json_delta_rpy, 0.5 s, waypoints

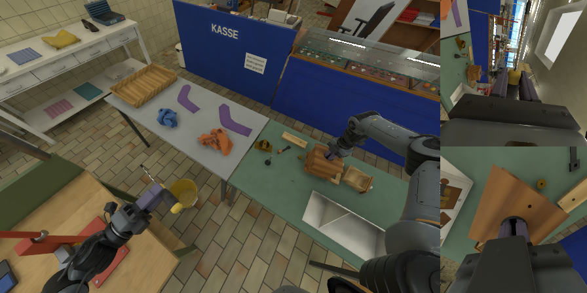R 314 -736 141, -5 6 -100, 99 -15 -6, 15. L 407 85 430, 42 -90 9, -3 8 100, 27. Base. Camera 222 -29 874, 48 -22 -85, -42 -91 0

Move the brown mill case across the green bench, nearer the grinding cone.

{"right": {"position": {"x": 20.8, "y": 145.6, "z": 6.3}, "rotation": {"roll": 4.7, "pitch": 0.1, "yaw": 24.8}, "grip": 0.23}, "left": {"position": {"x": 0.2, "y": -0.5, "z": 0.1}, "grip": 0.00}}
